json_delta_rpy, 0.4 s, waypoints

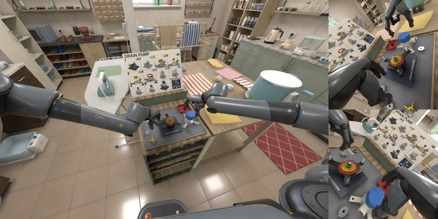R 587 -232 127, 0 1 -100, 90 44 1, 76, tips 17 1 124, 28 93 125, 6 93 125, -13 40 67. L 528 5 107, 0 0 -100, -89 46 0, 53, tips 17 -12 123, 27 -80 124, 6 -83 124, -13 -40 66. Base. Head -6 46. Camera 131 -8 620, 70 -8 -71, -11 -99 0

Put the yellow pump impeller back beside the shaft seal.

{"right": {"position": {"x": -0.1, "y": -0.9, "z": 0.3}, "thumb": {"thumb_x": 0.1, "thumb_y": 0.1, "thumb_z": 0.0}, "index": {"index_x": -0.5, "index_y": -0.5, "index_z": -0.1}, "middle": {"middle_x": 0.0, "middle_y": 0.4, "middle_z": 0.0}, "ring": {"ring_x": -0.2, "ring_y": -0.3, "ring_z": -0.7}}, "left": {"position": {"x": -58.4, "y": 15.9, "z": -41.4}, "rotation": {"roll": 0.1, "pitch": 0.4, "yaw": -10.8}, "grip": 0.50, "thumb": {"thumb_x": 0.0, "thumb_y": -4.3, "thumb_z": 0.0}, "index": {"index_x": 0.0, "index_y": 2.1, "index_z": 0.1}, "middle": {"middle_x": 0.0, "middle_y": 4.5, "middle_z": 0.0}, "ring": {"ring_x": -0.2, "ring_y": 0.0, "ring_z": -0.8}}, "base": {"forward": -0.1, "left": 0.0, "turn_left": 0.0}, "head": {"pan": -0.1, "tilt": 0.0}}
